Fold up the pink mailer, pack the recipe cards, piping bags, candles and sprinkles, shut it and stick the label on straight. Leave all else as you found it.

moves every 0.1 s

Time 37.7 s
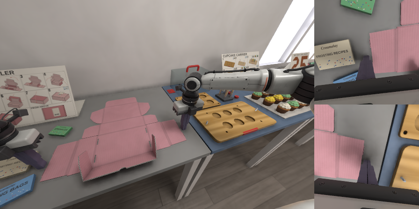C536 R534612344500600500595500530000e597529307 L386612298500600500595500530000e368528227

hold
R495503499500501499500 L504502505
R491502498 L507501508500501500500
R489501498 L508501508
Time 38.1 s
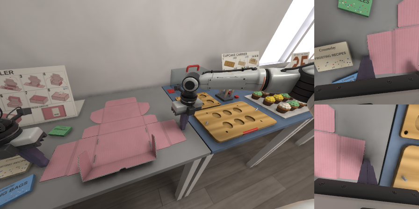C536 R532612343501600500596499529000e596529307 L388612299499600500596501529000e369528228

R490501498499500501500 L506501504
L505501502
R493501498 L505500502
R492499498 L506498503
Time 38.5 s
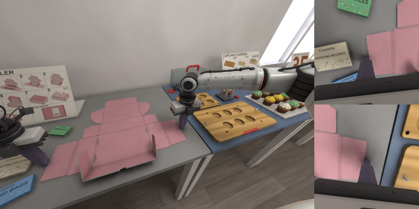C536 R532612343502600500596498529000e595529308 L388612299498600500596502529000e369528229

R492496498 L506496503
R491493498 L507493503
R491491497 L508491502
R491491497 L509491502
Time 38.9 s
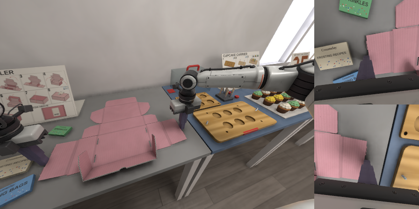C536 R531609343503600500596497529000e594528308 L389609300498600499596502529000e369527229

R491492497 L509493503
L508496503
hold
hold
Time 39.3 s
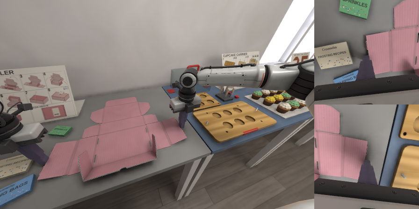C536 R531608343503600500596497529000e594527308 L389608300498600499596502529000e370526230

R492496497 L507496502
R491493497 L508493503
R491493497 L509492503
R491493497 L509493503
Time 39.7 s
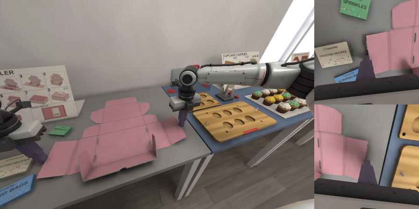C536 R530606343503600500596497529000e594527308 L390605300498600499596502529000e370525230

R491493497 L509494503
R490493497 L509494503
R490493497 L510493503
R489493497 L511492504
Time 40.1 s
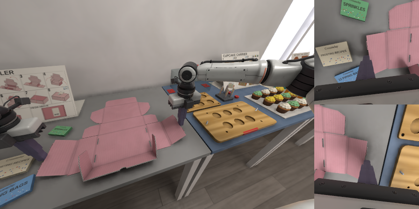C536 R529602343502600500596498529000e593525308 L391602300498600499596502529000e370524230

R488492496 L512492504
R487492496 L513492504
R486493496 L513493504
R486494496 L513495505
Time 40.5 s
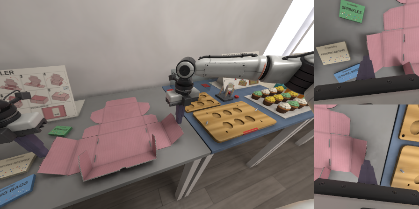C536 R525597342502600500596498529000e591524309 L394597302498600500596502529000e371523231

R486495496e494494501 L513496505
R487497496 L513497504
R491500497 L509499503
R497502499 L503503502
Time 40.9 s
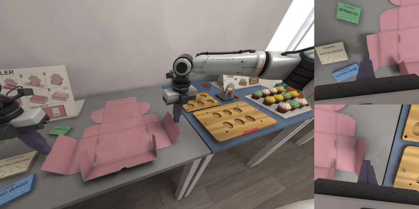C536 R522595340501600500596499529000e589521309 L397595302499600500596501529000e372521233

R506507502 L494508499
R515512505 L485514496e496504492
R519517506 L482518494
R517517509 L481517498
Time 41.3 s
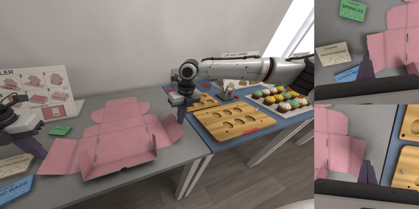C536 R529601343501600499596500529000e593524307 L391601301500600500596500529000e370523229

R507510526 L478510517
R496502545 L477502538
R487500552e464502516 L481500550
R480501548e457503516 L489501552
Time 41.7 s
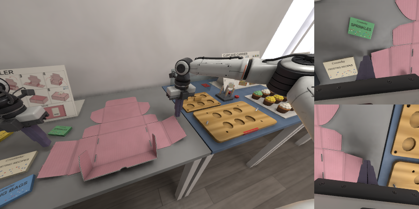C536 R526602361500600499596500529000e585527312 L382602317500600499596500529000e375525241

R469504534e454505514 L506504546
R459507517e456506510 L524507538
R453509500e461506507 L539509527
R453511489e468506504 L544510517
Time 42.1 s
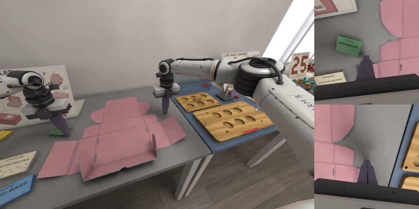C536 R508606366501600499596500529000e565530317 L395606332500600499596500529000e386527257

R471514490e482505502 L529514508
R490517496 L510518502
R499515500 L502515500
R499510500 L501510500
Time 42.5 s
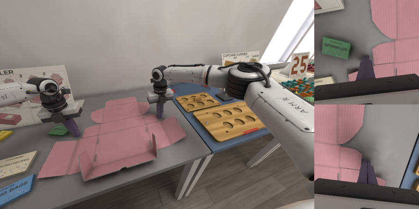C536 R503612365501600499596500529000e560532318 L400612333500600500596500529000e388530260

hold
L500504500
hold
hold
R495503500 L506502503
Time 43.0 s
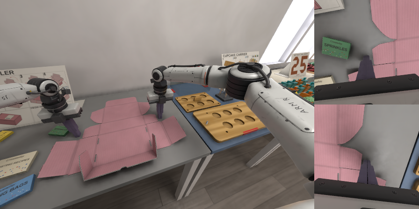C536 R503612365500600500596500529000e560533318 L400612333500600500596500529000e388530261

R490502500 L512501506
R488502500 L513501506500499499500
R490502499 L508501504
R492502499500499501500 L506501503
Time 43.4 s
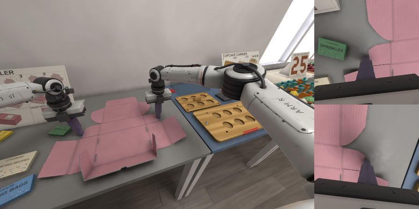C536 R501612365501600500596499529000e557533318 L403612335500600500595500530000e390530263

L506500503
R492498498 L506497503500501499500
R492495498 L506494503
R492490498 L507490502
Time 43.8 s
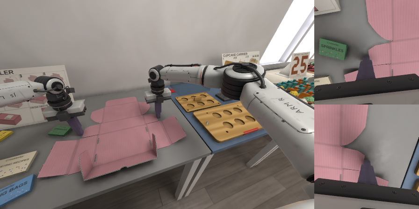C536 R501611365502600500596498529000e557533318 L403611335498600499595502530000e390529263

R491486497499499503500 L509486502501500497500
R489484496498499508500 L511484503503500492500
R487484495496500513500 L512483504504500487500
R484483494495500517500 L516483505505501483500
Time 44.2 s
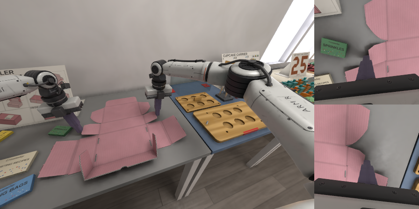C536 R499604365494600498596507529000e560531318 L405604335507600502595493530000e388528260

R480484493494499519500e519503499 L519485506506501481500
R476487492493499519500e514506499 L523487507506501481500e491504492
R473490491494499518500e511509500 L525489508505500482500e494505494
R476491492496500513500e506508500 L522489508504499487500
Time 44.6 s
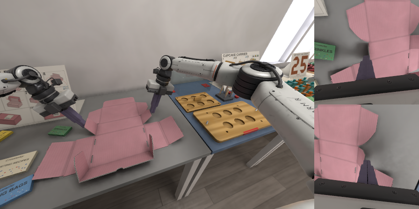C536 R490598362468594489590534528000e567533317 L414598338533594510590466528000e384530256

R478491492498500507500e496502501 L522492507503500493500
R477496492499500503500e488500502 L523496507
R476501493e485499501 L525500508
R474507492500500499500 L526506508499500501500
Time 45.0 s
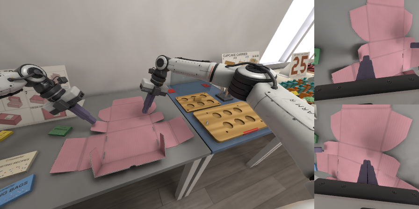C536 R481596359462592488588540527000e563534318 L422596341539591512587460527000e386530259

R474511492501500497500 L525512508499500503500
R477517493 L522517508
R482520494 L519521506
R487521496 L514521505
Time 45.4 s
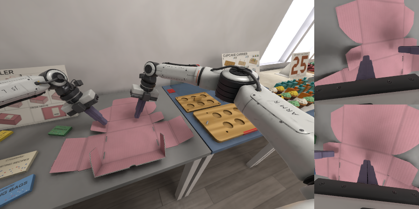C536 R470603355465593488589537527000e554536318 L434603344536593511589462527000e392532264

R491519497 L509518503
R495511499 L505511501500500500500
R500500500501500499500 L500501500500500501500
R508482503502500494500 L491483498498500507500
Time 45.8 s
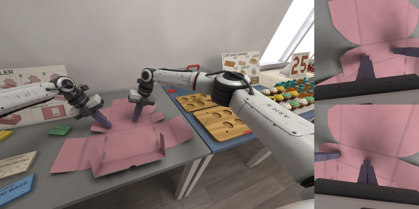C536 R467608354465593488589537527000e552539318 L436608345535593511589463527000e393535266

R517468506504500488500 L483468494496500512500
R524466507505500486500e491469496 L477466492496500513500
R526471508504500487500 L475471491496500512500
R521478508501499488500 L479475490495500511500
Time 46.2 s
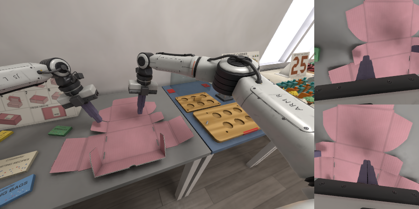C536 R475596357481598494594520529000e549527317 L429596343520598506593479529000e395524266

R515485506499499487530 L487478488493500510530
R508491504497500487500 L496480485492500510500
R503495502496500488500 L501482484492501509500
R501498500497499493500 L502489490495501505500
